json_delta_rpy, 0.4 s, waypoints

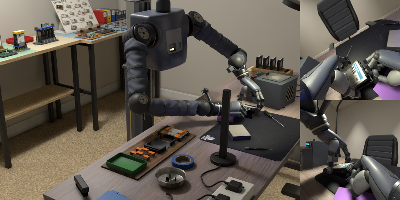R 490 51 21, 17 77 -62, 81 25 54, 0, tips 21 44 80, 17 49 125, 6 44 74, -10 40 66, -22 39 59. L 496 101 45, 2 -18 -98, -100 -9 0, 89, tips 15 5 125, 23 -98 125, 6 -99 126, -10 -40 66, -21 -39 59. Base. Camera 1332 -1643 798, -60 72 -36, 77 64 -1

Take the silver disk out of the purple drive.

{"right": {"position": {"x": 0.1, "y": 0.1, "z": 0.1}, "thumb": {"thumb_x": 0.7, "thumb_y": -0.2, "thumb_z": 0.3}, "index": {"index_x": -0.7, "index_y": 1.0, "index_z": 0.7}, "middle": {"middle_x": 0.0, "middle_y": -0.4, "middle_z": 0.5}, "ring": {"ring_x": 0.0, "ring_y": 0.1, "ring_z": 0.3}, "little": {"little_x": -0.1, "little_y": -0.4, "little_z": 0.2}}, "left": {"position": {"x": 0.0, "y": -1.3, "z": -4.3}, "rotation": {"roll": 2.8, "pitch": 0.8, "yaw": 0.5}, "grip": 0.78, "thumb": {"thumb_x": 0.1, "thumb_y": -8.8, "thumb_z": 1.1}, "index": {"index_x": 0.4, "index_y": 6.9, "index_z": 1.0}, "middle": {"middle_x": 0.0, "middle_y": 5.3, "middle_z": 0.0}, "ring": {"ring_x": -0.1, "ring_y": -0.1, "ring_z": -0.5}, "little": {"little_x": -0.3, "little_y": 0.0, "little_z": -0.7}}}
